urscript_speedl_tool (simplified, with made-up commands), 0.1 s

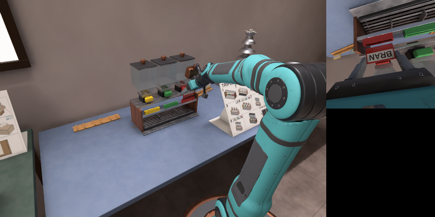R 150 481 1039, -38 69 61, -85 0 -53, 79. Base. Camera 668, 0 50 86, 100 1 0

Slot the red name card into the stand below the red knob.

speedl(in_tool([0.016, -0.002, 0.016, 0.00, 0.00, 0.00]), a=5)
rq_move(96)
set_base([0.000, 0.000, 0.00])
